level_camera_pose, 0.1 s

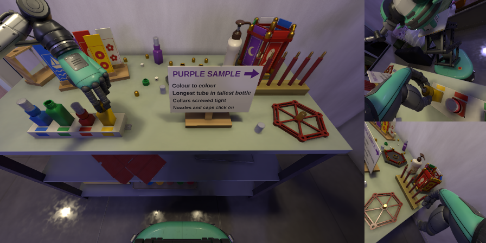R 526 168 368, -1 100 -1, -49 0 87, 38, tips 15 20 124, 23 73 125, 6 73 125, -10 40 66, -21 39 60. L -241 303 297, 0 100 0, -77 0 64, 21, tips 14 -29 124, 24 -65 125, 5 -65 125, -10 -43 56, -22 -42 51. Base. Head 0 40. Camera 1218, 0 79 61, 100 0 0
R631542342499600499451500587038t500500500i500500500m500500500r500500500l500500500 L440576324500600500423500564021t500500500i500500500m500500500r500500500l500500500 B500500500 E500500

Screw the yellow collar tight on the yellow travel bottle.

R631542342500600499451500587038l500500499 L439576324500600500422500563006t502485496i499508498m501509496r500500501
